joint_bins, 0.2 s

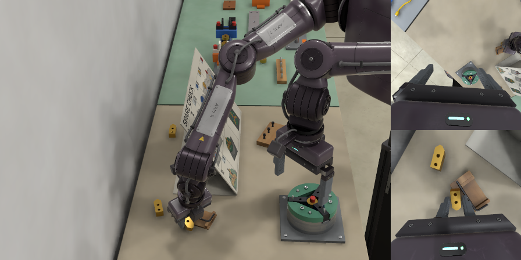R joints 73 13 -115 40 -71 -3 38, 563 -260 27, -7 -29 -95, -99 9 4, 30. L joints 124 19 -116 92 -75 31 159, 506 81 367, 0 0 -100, 0 -100 0, 110. Torso joints 889. Base. Camera 1168 626 1161, -47 -64 -61, -78 63 -5

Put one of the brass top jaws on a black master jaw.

128 128 128 128 128 128 128 0 128 128 128 128 128 128 128 255 128 128 128 128
